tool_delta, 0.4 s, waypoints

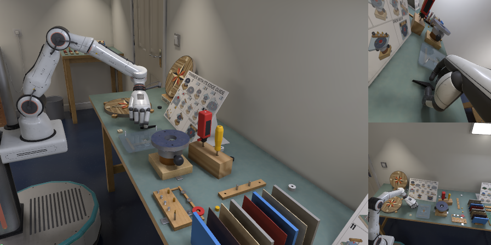R -180 608 1259, 1 100 -9, 19 -9 -98, 11, tips 25 44 155, 25 90 156, 9 61 105, -14 57 94, -30 55 85. Base. Camera 1434, 2 41 91, 100 -4 0

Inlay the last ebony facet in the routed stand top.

R500500500500500500492t500505500i501493500m500500500r500501499l500500500 B500500500
